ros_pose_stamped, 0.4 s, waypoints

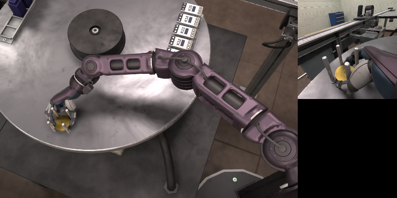R 537 -514 17, 34 65 -68, 90 -42 5, 40, tips 13 12 104, 19 61 105, 5 68 105, -9 36 47, -18 35 42. Camera 419 -124 892, -16 -37 -91, -92 39 0
pose: {position: {x: 0.5366, y: -0.5140, z: 0.0175}, orientation: {x: -0.768, y: -0.501, z: -0.349, w: 0.195}}
gripper: {position: 0.0396}
thumb: {thumb_x: 0.0127, thumb_y: 0.0123, thumb_z: 0.1044}
index: {index_x: 0.0194, index_y: 0.0612, index_z: 0.1052}
middle: {middle_x: 0.0050, middle_y: 0.0678, middle_z: 0.1054}
ring: {ring_x: -0.0088, ring_y: 0.0360, ring_z: 0.0469}
little: {little_x: -0.0185, little_y: 0.0348, little_z: 0.0424}

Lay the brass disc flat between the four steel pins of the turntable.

pose: {position: {x: 0.5364, y: -0.5127, z: 0.0135}, orientation: {x: -0.767, y: -0.501, z: -0.351, w: 0.192}}
gripper: {position: 0.0249}
thumb: {thumb_x: 0.0141, thumb_y: 0.0294, thumb_z: 0.1013}
index: {index_x: 0.0188, index_y: 0.0567, index_z: 0.1045}
middle: {middle_x: 0.0051, middle_y: 0.0555, middle_z: 0.1021}
ring: {ring_x: -0.0090, ring_y: 0.0362, ring_z: 0.0468}
little: {little_x: -0.0182, little_y: 0.0348, little_z: 0.0423}
